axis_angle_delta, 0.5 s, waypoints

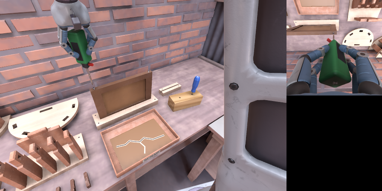R 771 293 402, 21 8 -97, -33 94 1, 23, tips 19 -19 146, 18 20 146, -18 17 146, -18 -17 145. Base. Head -12 41. Camera 289 173 581, 74 -16 -66, -21 -98 0

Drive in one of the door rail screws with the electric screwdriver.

position: -0.4 -0.3 -0.7; rotation: 0.84 -0.52 -0.15 0.1; gripper: 0.8; thumb: -0.1 2.6 -1.3; index: 0.1 -4.0 -2.3; middle: 0.1 -3.6 -2.0; ring: 0.1 3.5 -2.0
head: 0.2 0.0
